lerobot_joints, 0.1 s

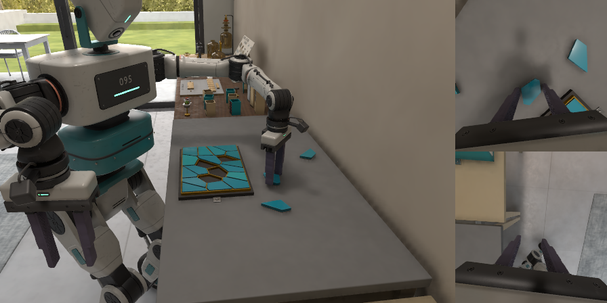R joints 109 80 -96 108 -83 101 -92, 390 -421 142, 0 0 -100, -86 -50 0, 55. L joints 87 35 -94 80 89 -84 42, 539 207 19, 0 0 -100, -5 -100 0, 62. Torso joints 297. Base. Camera 838 -666 568, -42 79 -45, 88 47 0
{"right_j1.pos": 108.8, "right_j2.pos": 79.8, "right_j3.pos": -96.3, "right_j4.pos": 107.7, "right_j5.pos": -83.1, "right_j6.pos": 100.5, "right_j7.pos": -91.9, "right_grip.pos": 43, "left_j1.pos": 87.4, "left_j2.pos": 35.4, "left_j3.pos": -93.8, "left_j4.pos": 80.3, "left_j5.pos": 89.0, "left_j6.pos": -84.2, "left_j7.pos": 41.9, "left_grip.pos": 48, "t1.pos": 296.8, "forward.pos": 0.0, "left.pos": 0.0, "turn_left.pos": 0.0}

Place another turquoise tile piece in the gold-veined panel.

{"right_j1.pos": 108.8, "right_j2.pos": 79.9, "right_j3.pos": -96.3, "right_j4.pos": 107.7, "right_j5.pos": -83.1, "right_j6.pos": 100.5, "right_j7.pos": -91.9, "right_grip.pos": 43, "left_j1.pos": 87.4, "left_j2.pos": 35.5, "left_j3.pos": -93.8, "left_j4.pos": 80.3, "left_j5.pos": 89.0, "left_j6.pos": -84.3, "left_j7.pos": 41.9, "left_grip.pos": 24, "t1.pos": 296.8, "forward.pos": -0.1, "left.pos": 0.0, "turn_left.pos": 0.0}
